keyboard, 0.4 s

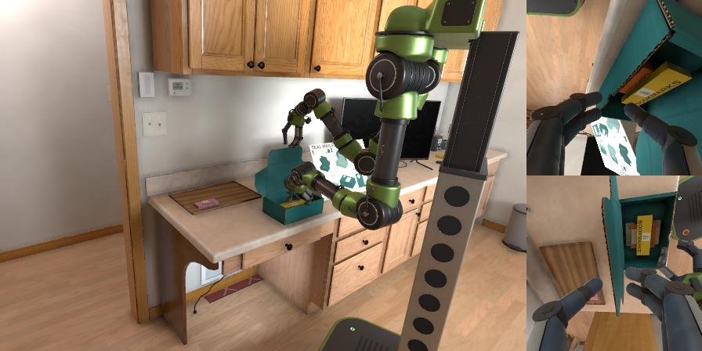R 137 332 1470, -20 98 3, 59 14 -79, 29, tips 0 -24 146, 12 22 146, -12 22 147. L 199 548 1327, 37 76 53, -82 0 57, 27, tips 0 22 144, 12 -23 145, -12 -23 145. Base. Camera 1413, 2 32 95, 100 -5 0

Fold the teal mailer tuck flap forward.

R> a6 f26 w1 q1 x16 thumb 0 5 0 index 0 -6 0 middle 0 -6 0 L> d4 f30 s4 z8
